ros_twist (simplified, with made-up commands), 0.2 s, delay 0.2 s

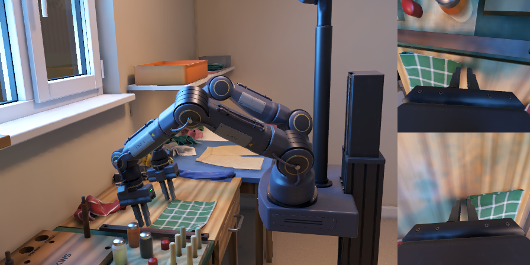R 514 37 782, -22 0 -97, -97 0 22, 15. L 527 261 782, -22 0 -98, 98 0 -22, 15. Base. Camera 41 1355 1353, 25 -94 -23, -97 -25 -4

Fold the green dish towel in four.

right_twist: {linear: {x: 0.017, y: -0.011, z: 0.058}, angular: {x: -0.01, y: -0.13, z: 0.00}}
right_gripper: {position: 0.018}
left_twist: {linear: {x: 0.015, y: -0.011, z: 0.057}, angular: {x: 0.00, y: -0.10, z: 0.00}}
left_gripper: {position: 0.019}
cmd_vel: {linear: {x: 0.000, y: 0.000}, angular: {z: 0.00}}
